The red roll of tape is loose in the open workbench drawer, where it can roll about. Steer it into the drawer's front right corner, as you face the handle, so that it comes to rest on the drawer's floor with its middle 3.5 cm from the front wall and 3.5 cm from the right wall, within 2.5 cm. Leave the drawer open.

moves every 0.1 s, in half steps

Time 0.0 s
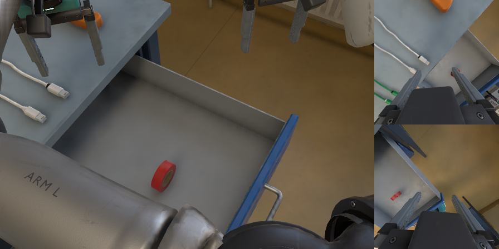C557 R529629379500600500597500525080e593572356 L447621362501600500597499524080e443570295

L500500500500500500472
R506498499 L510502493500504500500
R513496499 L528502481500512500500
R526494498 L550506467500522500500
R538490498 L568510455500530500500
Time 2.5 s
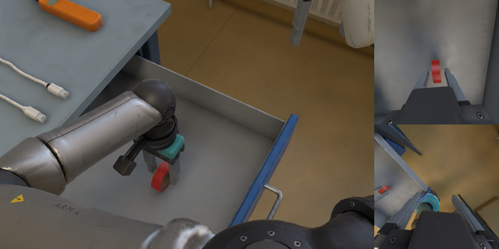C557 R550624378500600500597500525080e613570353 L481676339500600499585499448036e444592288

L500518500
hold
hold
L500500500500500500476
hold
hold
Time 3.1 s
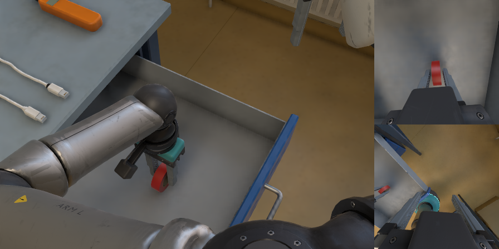C557 R550624378500600500597500525080e613570353 L481678339500600500586500448026e444593288

hold
hold
hold
L500500500500500500492
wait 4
L517500507501500498500
L538500515504500498500
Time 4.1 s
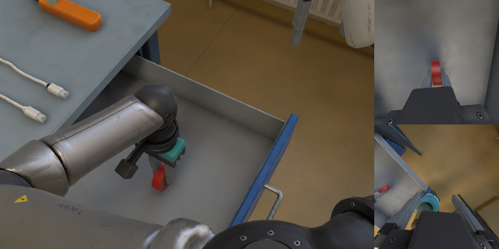C557 R550624378500600500597500525080e613570353 L483678340500600500586500448018e445594288

L557500523507500497500
L568502528508500496500e523512536
L579502531509500494500
L583502534509500494500
L588502535509500494500
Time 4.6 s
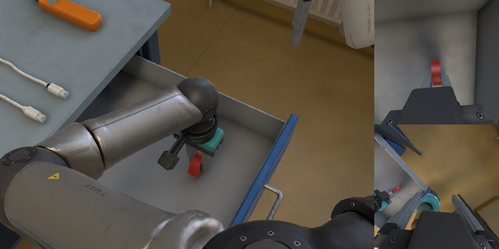C557 R550624378500600500597500525080e613570353 L502678347504600508586500448018e452598298

L586502534509500494500
L585504533509500494500
L580504532509500494500
L568504526
L552504520
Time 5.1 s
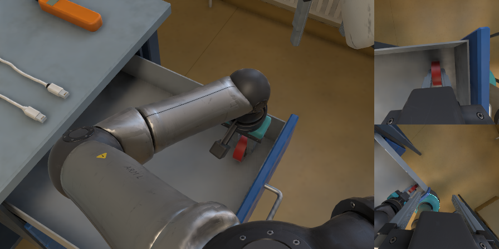C557 R550624378500600500597500525080e613570353 L524678356509599515586500448018e465604308

L534504514
L521504508e517498514
L509504504
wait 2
L500500500
hold
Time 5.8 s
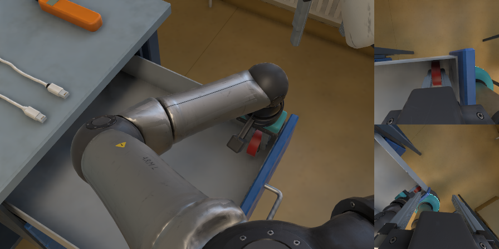C557 R550624378500600500597500525080e613570353 L529678358509599515586500448018e469604312

hold
hold
L499500502500500500512
hold
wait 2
L498498499
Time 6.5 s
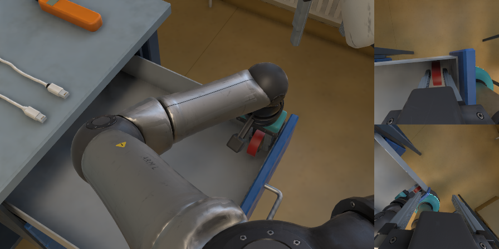C557 R550624378500600500597500525080e613570353 L529678358509599515586500448030e470604312

L498484496
L495466494
L491438491
L488414486
L485400487
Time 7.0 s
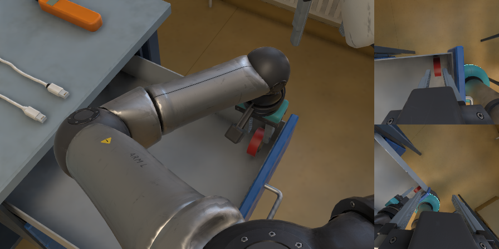C557 R550624378500600500597500525080e613570353 L527665356509598515585500448030e465599312

L483396486500500500524
L479402488
L478412489498500499540e477450498
L484432491498500499536
L489452495
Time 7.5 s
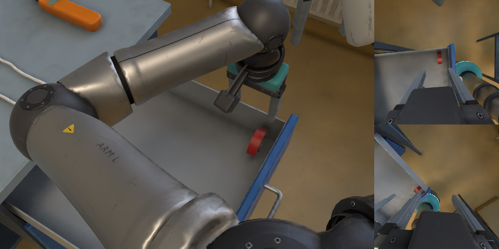C557 R550624378500600500597500525080e613570353 L522640353509598515585500448062e458587311

R500500500 L493476495
L497492500
hold
hold
hold
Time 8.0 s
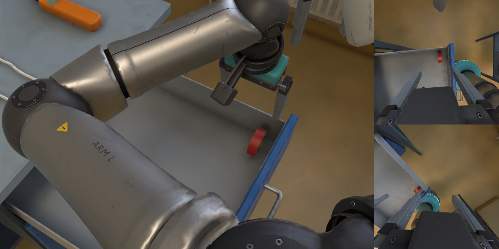C557 R550624378500600500597500525080e613570353 L521637352509598515585500448080e457585311

hold
hold
hold
hold
hold
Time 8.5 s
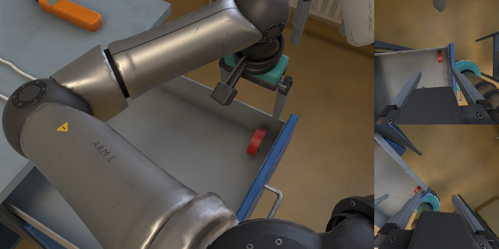C557 R550624378500600500597500525080e613570353 L521637352509598515585500448080e457585311

hold
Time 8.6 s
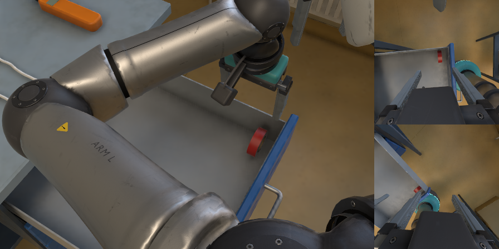C557 R550624378500600500597500525080e613570353 L521637352509598515585500448080e457585311

hold
hold
hold
hold
hold
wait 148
done
